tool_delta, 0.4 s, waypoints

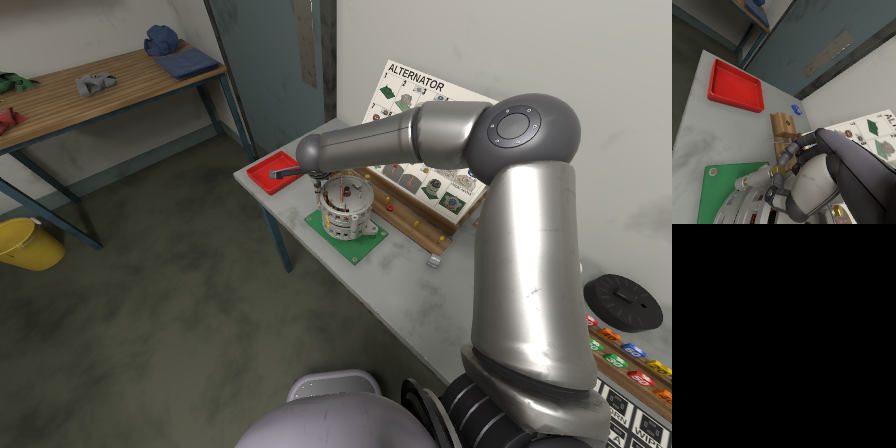R -45 458 451, 0 100 0, 5 0 100, 3, tips 14 26 90, 17 46 92, 5 37 59, -9 34 53. Base. Head -6 54. Camera 613, 0 81 58, 100 0 0

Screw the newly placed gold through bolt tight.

R499500499500501580497t502513494i501487492m501500495r500500498 B500500501
